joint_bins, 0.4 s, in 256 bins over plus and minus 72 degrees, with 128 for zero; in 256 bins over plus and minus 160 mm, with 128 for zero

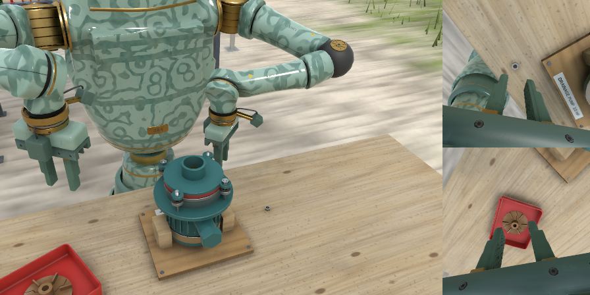R joints 117 53 -103 110 -113 108 -121, 458 -253 241, -1 0 -100, 61 79 -1, 36. L joints 87 38 -102 135 101 -101 -5, 311 125 83, 1 0 -100, 69 -72 1, 26. Torso joints 311. Base. Camera 1072 -221 720, -74 34 -58, 39 92 4

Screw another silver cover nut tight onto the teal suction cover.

128 128 128 128 128 128 128 83 121 128 125 124 118 131 135 59 128 128 128 128
